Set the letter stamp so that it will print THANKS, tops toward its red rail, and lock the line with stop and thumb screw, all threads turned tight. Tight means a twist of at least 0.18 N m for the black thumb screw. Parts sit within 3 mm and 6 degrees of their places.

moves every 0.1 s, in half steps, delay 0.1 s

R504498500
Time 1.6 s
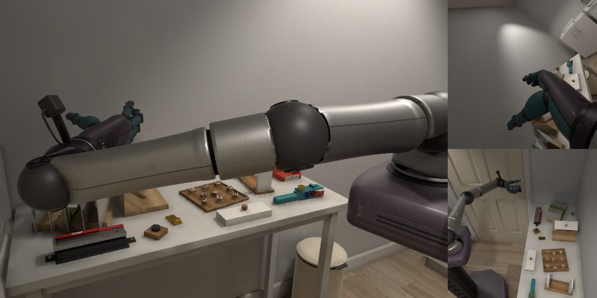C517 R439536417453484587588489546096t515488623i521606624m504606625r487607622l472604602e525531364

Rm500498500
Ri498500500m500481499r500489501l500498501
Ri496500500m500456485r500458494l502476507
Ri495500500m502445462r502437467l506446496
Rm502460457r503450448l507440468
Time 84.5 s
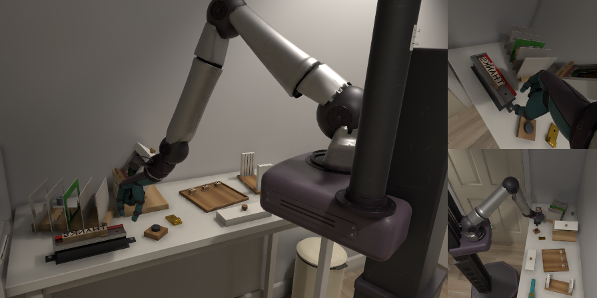C517 R443617464496600491407499536019t515523624i515571625m506543574r490540566l478539560e505484460

R591514555559408489500
R592516553560408499500
R592516553558408507500
R589516549552414513500
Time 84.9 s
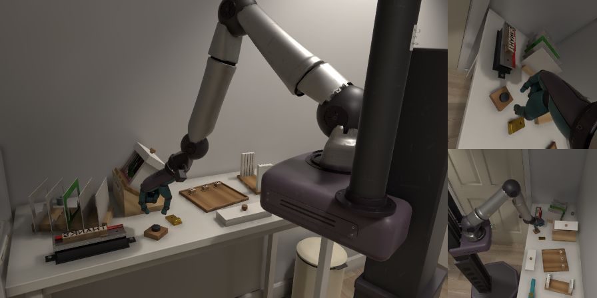C517 R458619474496597524401500485019t515523624i515571625m506543574r490540566l478539560e510484467

R581518545543426517500
R560522531530444516500e527534554
R539522520518464510500
R519518511509482505500
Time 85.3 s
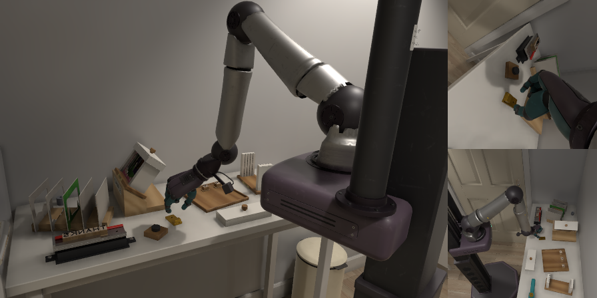C517 R470622483472587541417500444019t515523624i515571625m506543574r490540566l478539560e515489476

R507512504
hold
hold
hold
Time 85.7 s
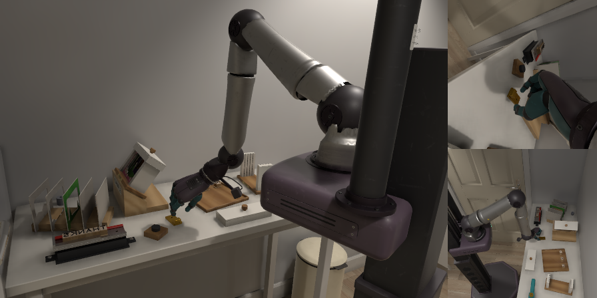C517 R471625484469586541420501440019t515523624i515571625m506543574r490540566l478539560e515491477

R497500496
R492502493
R486508492499498502500
R486514492
R489520494
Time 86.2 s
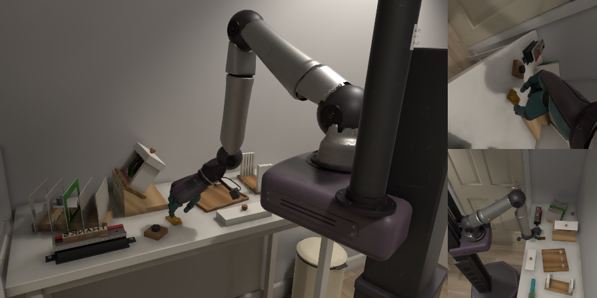C517 R469626483469586541420500439019t515523624i515571625m506543574r490540566l478539560e514493477

R496524495
R501522498
R503516499
hold
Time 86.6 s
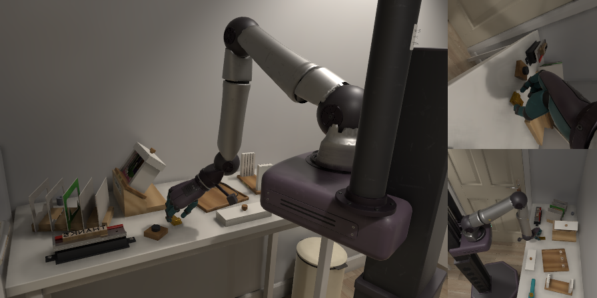C517 R468630482468586541421500439019t515523624i515571625m506543574r490540566l478539560e512497478

hold
hold
Rt500504500i499496500
hold
Rt500504500i500495500
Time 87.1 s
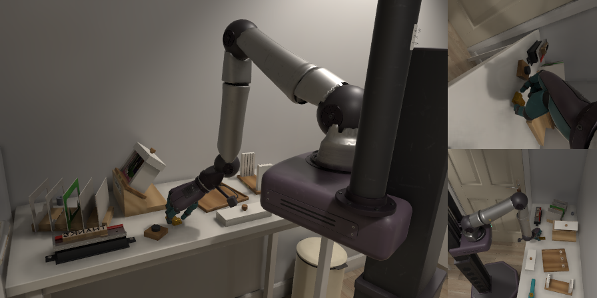C517 R468631482468586541421500439016t515525624i515569625m506543574r490540566l478539560e512497478

Rt500503500i500495500
Rt500503500i500495500
Rt500503500i500495500
Rt500503500i501495500
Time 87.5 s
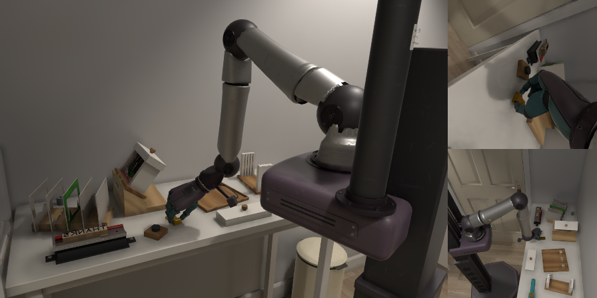C517 R468631482468586541421500439010t515528624i515564626m506543574r490540566l478539560e512497478

Rt500505499i501493498l501500499
Rt502518494i503481493m500500497r500500497l501500498
Rt503530488i505471486l501500497
Rt504533485i506469484m500500497r500500497
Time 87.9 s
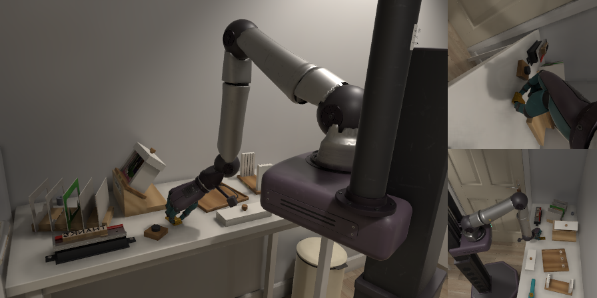C517 R468631482468586541421500439007t515530624i515561625m506544573r490540565l479539558e512497478

R503490499t504534485i506468484m500500497r500500497l501500497
R503478499m500500497r500500497
R500456500m500500497r500500497l501501498
R498436499500502500500m500500497r500500497l500500498
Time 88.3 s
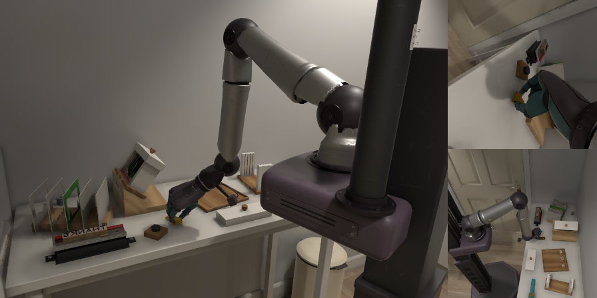C517 R468628482469586541421500439006t515531624i516561625m506544569r490540561l479539555e513494477

R489428491500514500500
R477432480500528500500m500500497r500501497l500500498
R459450466500546500500e454454410
R447468459500560500500m500500497l500501499e426470386
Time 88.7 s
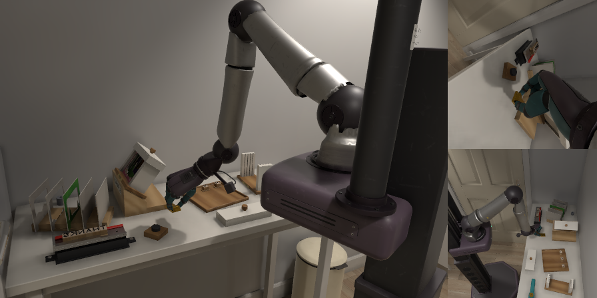C517 R464615480475586545412500452006t515531624i516561625m506544565r490541558l479540552e512482468

R442484456500566500500
R444490457501568498500m500501498r500501499l500501499
R445494458503568499500
R445496458503566499500
